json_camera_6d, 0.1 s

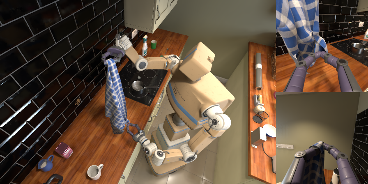R -141 -138 695, -27 61 -75, -96 -23 16, 0, tips 0 -4 145, 0 7 148. L -63 241 1115, -62 -55 57, 79 -46 41, 0, tips 0 3 146, 0 -7 147. Camera 2165, 3 -64 -77
{"right": {"position": [-0.141, -0.138, 0.695], "rotation": [0.075, -0.758, -0.648, -0.961, -0.229, 0.156], "gripper": 0.000, "thumb": [0.000, -0.004, 0.145], "index": [0.000, 0.007, 0.148]}, "left": {"position": [-0.063, 0.241, 1.115], "rotation": [-0.038, -0.699, -0.714, 0.787, -0.462, 0.410], "gripper": 0.000, "thumb": [0.000, 0.003, 0.146], "index": [0.000, -0.007, 0.147]}}

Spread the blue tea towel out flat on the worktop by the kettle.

{"right": {"position": [-0.141, -0.138, 0.695], "rotation": [0.075, -0.758, -0.647, -0.961, -0.228, 0.156], "gripper": 0.000, "thumb": [0.000, 0.020, 0.130], "index": [0.000, -0.032, 0.120]}, "left": {"position": [-0.063, 0.241, 1.115], "rotation": [-0.038, -0.698, -0.715, 0.787, -0.462, 0.410], "gripper": 0.000, "thumb": [0.000, -0.023, 0.130], "index": [0.000, 0.031, 0.121]}}
